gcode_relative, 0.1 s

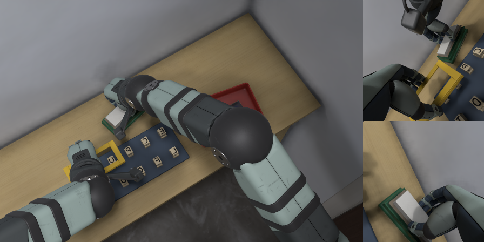R 575 -21 824, -9 -9 -99, 90 41 -12, 29, tips 12 17 104, 17 59 105, 3 59 105, -11 58 102. L 463 89 867, 0 0 -100, -100 -2 0, 50, tips 12 -7 105, 17 -70 108, 3 -68 106, -11 -69 103. Base. Camera 131 36 1883, 32 -15 -94, -42 -91 0

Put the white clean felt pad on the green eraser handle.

T1 G91 G1 X0.4 Y0.6 Z-1.0 A1.2 B-0.6 C0.0 S14.7
T2 G91 G1 X0.0 Y0.0 Z0.0 A0.0 B0.0 C0.0 S35.1
